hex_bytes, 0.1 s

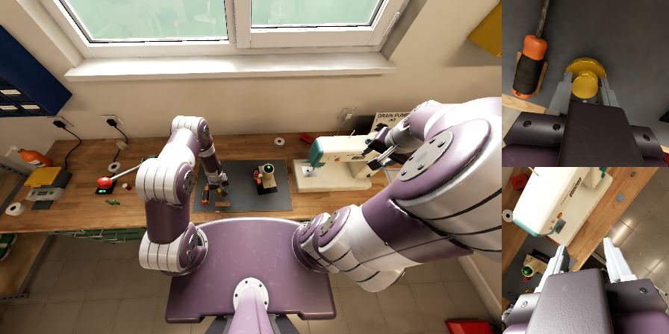R 401 441 304, 23 93 27, 75 1 -66, 56. L -163 844 366, 0 100 0, 95 0 30, 39. Base. Camera 889, 0 86 52, 100 0 0

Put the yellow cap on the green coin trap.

7FD8027FE8008008006887F087A72780080072CB03800800800
